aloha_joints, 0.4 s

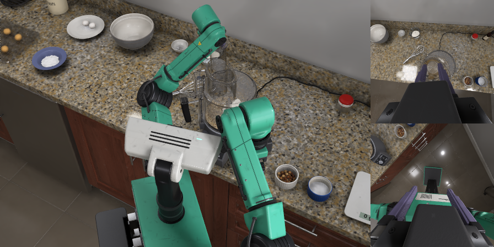R joints 143 13 -73 85 146 -114 94, 270 28 572, 0 0 -100, 0 -100 0, 80. L joints 154 87 -109 92 64 -115 44, 352 606 519, 30 44 -84, 83 -56 0, 28. Torso joints 946. Camera -26 -650 1611, 13 65 -75, 97 -24 -4
[2.690, 1.523, -1.896, 1.607, 1.118, -2.005, 0.762, 0.35, 2.503, 0.230, -1.268, 1.490, 2.541, -1.996, 1.640, 1.00, 0.946]

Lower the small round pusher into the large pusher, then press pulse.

[2.676, 1.556, -1.895, 1.648, 1.116, -2.007, 0.777, 0.42, 2.502, 0.231, -1.268, 1.492, 2.541, -1.996, 1.640, 1.00, 0.946]
